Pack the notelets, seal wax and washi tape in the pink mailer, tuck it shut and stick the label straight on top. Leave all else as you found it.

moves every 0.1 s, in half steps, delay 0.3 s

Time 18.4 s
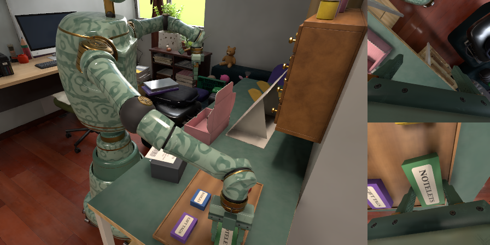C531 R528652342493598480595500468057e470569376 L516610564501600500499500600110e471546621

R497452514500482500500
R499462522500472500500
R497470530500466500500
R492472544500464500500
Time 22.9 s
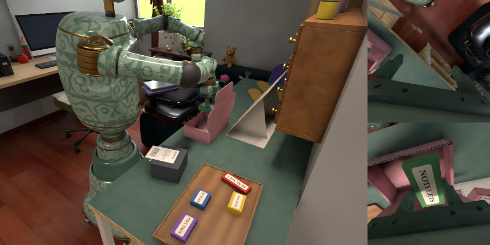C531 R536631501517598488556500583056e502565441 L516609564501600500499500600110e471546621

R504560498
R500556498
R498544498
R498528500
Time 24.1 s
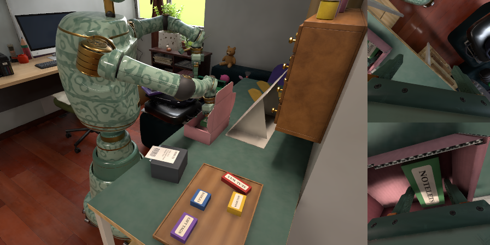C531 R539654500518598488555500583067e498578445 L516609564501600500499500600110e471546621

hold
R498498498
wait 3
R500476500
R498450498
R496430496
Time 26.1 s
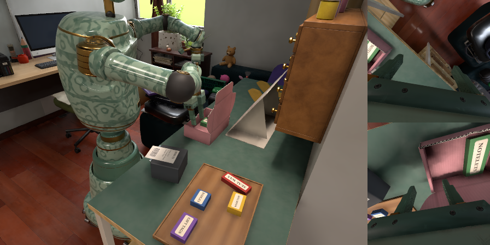C531 R515629467518598489555499583059e495561405 L516609564500600500499500600110e471546621

R510500398498508502500
R530502401498510500500
R544502404500510500500
R555504410500510500500
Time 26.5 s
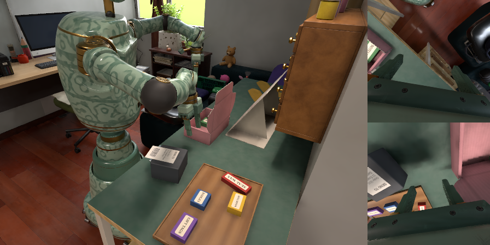C531 R511628444517598488557500582059e482560385 L516609564501600500499500600110e471546621

R561504414498510500500
R567506419498510500500
R571510423500510498500
R569514429500510498500
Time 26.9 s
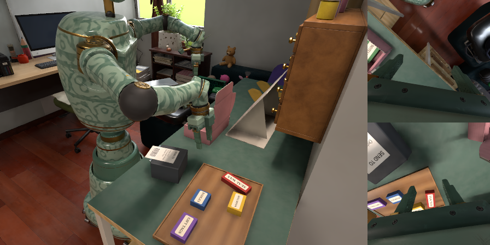C531 R522629423516598487563500578059e471559375 L516609564501600500499500600110e471546621

R566516433500510498500
R554518450500510498500
R537520467498508498500
R517512485498504498500
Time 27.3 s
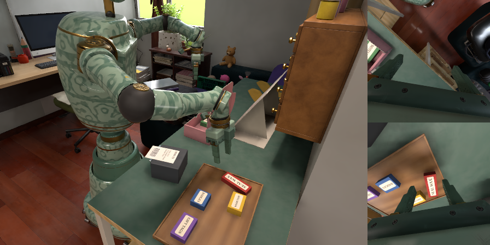C531 R537632407514598486569500573059e470560375 L516609564501600500499500600110e471546621

R506504496
hold
hold
hold
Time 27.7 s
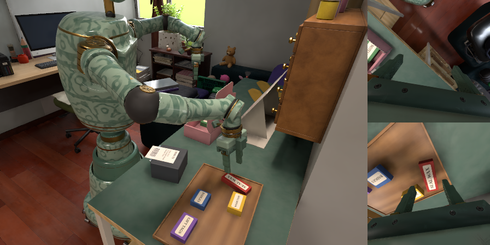C531 R543635400514598485572500569059e473562377 L516609564501600500499500600110e471546621

hold
R506514492
R515532483
R519542483
R519546483
R514542487
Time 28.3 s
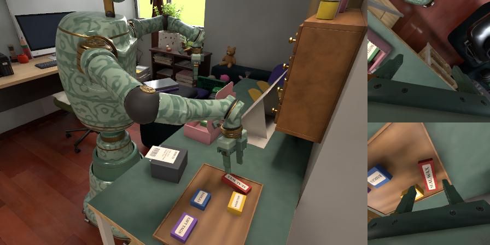C531 R544637399514598485572500569059e474563378 L516609564501600500499500600110e471546621

R506534494
R502530498
R500528500
R498516500
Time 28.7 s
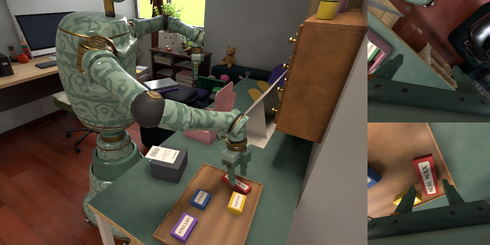C531 R548647396514598485572500569059e476568381 L516609564501600500499500600110e471546621

R498504500
R498498500500502500500
R500498500500502500472
hold
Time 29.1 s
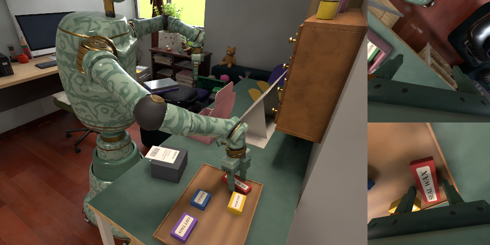C531 R548653396514598485572500569059e477571383 L516609564501600500499500600110e471546621

hold
hold
hold
hold
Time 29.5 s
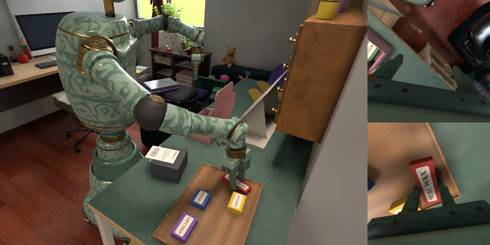C531 R548653396514598485573500569039e477571383 L516609564501600500499500600110e471546621

R498474500500500500490
R496448502500498500500e493470484
R485432517500494500500e487462476
R469426533500490500500e483462475
R450436552500490502500
R435450568500490502500
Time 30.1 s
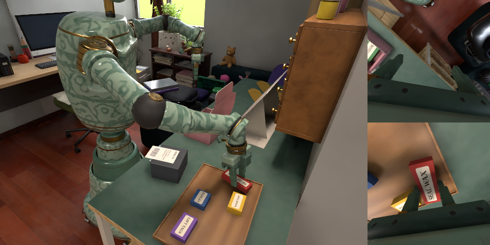C531 R548647396515598485572500569039e476568381 L516610564500600500499500600110e471546621

R425464575500490502500
R425472575500490502500
R425478577502492502500
R425480581502492502500
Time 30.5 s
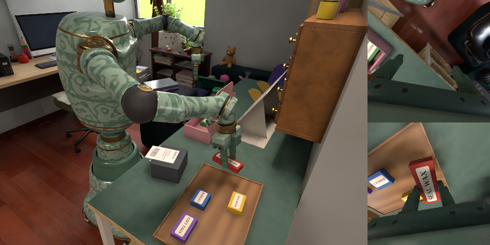C531 R538633407516598485567500574039e472561376 L516609564500600500499500600110e471546621

R427484583500490502500
R431490587500490502500
R439494592500492502500
R452494598500492502500
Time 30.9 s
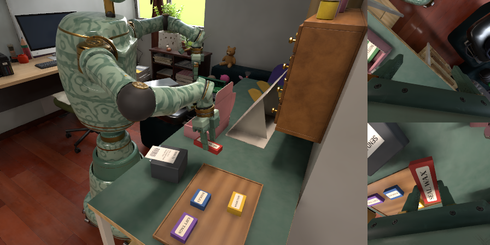C531 R522628424517598487562500579039e470559374 L516609564500600500499500600110e471546621

R470498603
R486500607
R508504608
R528504603
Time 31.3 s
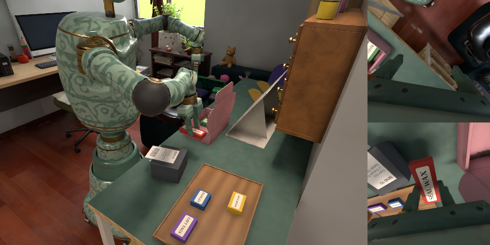C531 R509626444517598488556500583039e480559382 L516609564501600500499500600110e471546621

R544504598
R556504594
R563506588
R569506583502498498500
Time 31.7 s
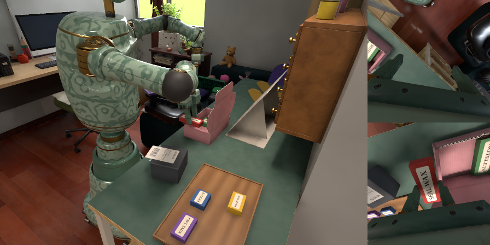C531 R511627467517598487556501583039e495559403 L516609564501600500499500600110e471546621

R571508577
R571510569
R560510556
R543512536
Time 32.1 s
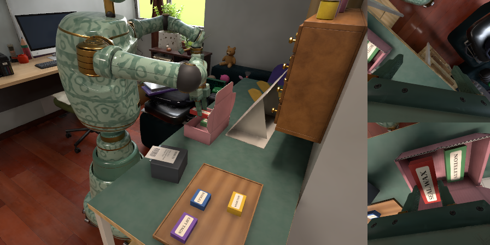C531 R525628487517598487556501583039e501561424 L516609564501600500499500600110e471546621

R523506517
hold
hold
hold
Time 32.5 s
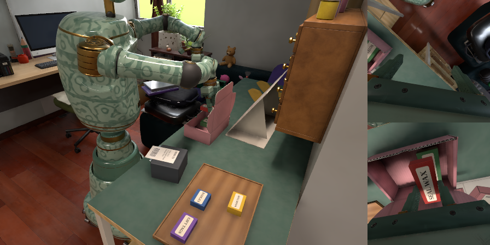C531 R537631500517598488555501583039e502564440 L516610564501600500499500600110e471546621

hold
hold
R506518496
R512538492
R508552494
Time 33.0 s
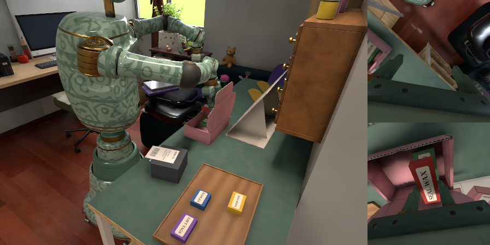C531 R538631500517598488555500583039e502565440 L516609564501600500499500600110e471546621

R502556498
R500544500
R500528500
R500520500
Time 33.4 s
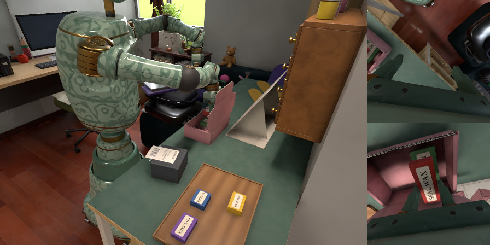C531 R540639499517598488555501583039e501569441 L516610564500600500499500600110e471546621

R500514500500500500511
R498508500
hold
hold
